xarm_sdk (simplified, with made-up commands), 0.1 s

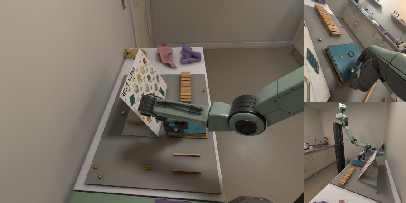R 523 -259 67, -3 -2 -100, -85 -52 3, 16, tips 22 32 129, 23 81 130, 8 52 90, -13 48 80. Base. Camera 499 372 817, 15 -73 -67, -99 -12 -8
arm.set_servo_cartesian([523.5, -259.2, 66.7, 178.2, 0.0, -58.7])
arm.set_gripper_position(115)
arm.move_thumb(22.3, 32.0, 128.7)
arm.move_index(23.1, 81.5, 130.4)
arm.move_middle(7.7, 52.0, 89.6)
arm.move_ring(-13.4, 48.2, 79.6)
base.move(0.0, 0.0, 0.0)

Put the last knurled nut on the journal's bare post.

arm.set_servo_cartesian([523.6, -256.4, 73.8, 178.2, 0.0, -52.2])
arm.set_gripper_position(116)
arm.move_thumb(22.4, 31.9, 128.7)
arm.move_index(23.1, 81.7, 130.5)
arm.move_middle(7.7, 52.0, 89.3)
arm.move_ring(-13.4, 48.1, 79.3)
